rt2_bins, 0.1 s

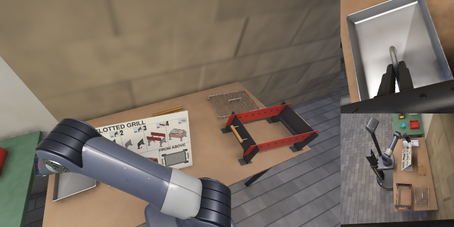R 497 456 49, 49 -1 -87, -1 -100 1, 10. Base. Camera 14 127 784, 61 -24 -75, -36 -93 0

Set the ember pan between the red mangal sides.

0 128 128 128 128 128 128 254 128 128 128
